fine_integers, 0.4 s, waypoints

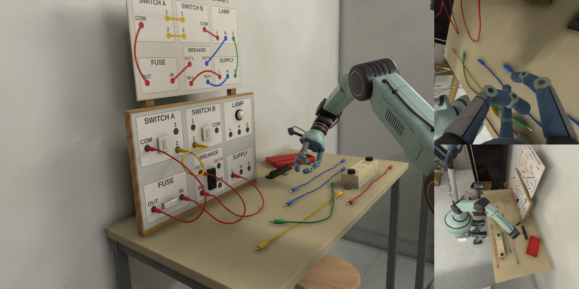R 468 -246 70, 10 68 -72, -4 -72 -69, 26, tips 0 28 102, 15 9 146, -15 9 147. Base. Camera -84 804 425, 65 -73 -21, -75 -66 -6
46755,-24584,7046,-23806,909,-971,2595,0,2838,10212,1493,887,14632,-1486,862,14652,0,0,0

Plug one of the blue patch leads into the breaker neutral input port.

46836,-25847,4348,-23627,-21,-175,2598,0,2840,10180,1503,886,14639,-1475,863,14656,-1,4,0
